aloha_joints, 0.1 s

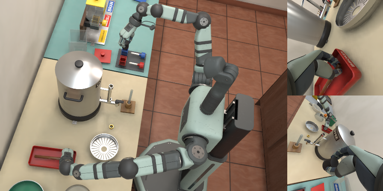R joints 164 39 17 87 24 -59 -78, 501 -293 339, 0 0 -100, 58 81 0, 27, tips 13 19 105, 20 57 105, 5 59 105, -8 36 47. L joints 98 29 24 46 -18 -52 -96, 644 271 20, 22 2 -98, -15 99 -1, 9, tips 12 -29 104, 19 -50 105, 6 -51 105, -9 -36 47. Torso joints 644. Base. Camera 392 804 1612, -3 -54 -84, -97 -19 15
[1.719, 0.498, 0.423, 0.796, -0.323, -0.900, -1.675, 0.11, 0.012, -0.029, 0.104, 0.019, -0.050, 0.105, 0.006, -0.051, 0.105, -0.009, -0.036, 0.047, 2.867, 0.686, 0.299, 1.510, 0.417, -1.036, -1.367, 0.33, 0.013, 0.019, 0.105, 0.020, 0.057, 0.105, 0.005, 0.059, 0.105, -0.008, 0.036, 0.047, 0.644, 0.000, 0.000, 0.000]

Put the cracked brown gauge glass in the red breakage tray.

[1.717, 0.497, 0.421, 0.792, -0.328, -0.900, -1.682, 0.11, 0.013, -0.029, 0.104, 0.019, -0.051, 0.105, 0.005, -0.051, 0.105, -0.009, -0.036, 0.047, 2.867, 0.686, 0.299, 1.510, 0.417, -1.036, -1.367, 0.14, 0.014, 0.032, 0.102, 0.019, 0.052, 0.104, 0.005, 0.052, 0.103, -0.008, 0.036, 0.047, 0.644, 0.000, 0.000, 0.000]
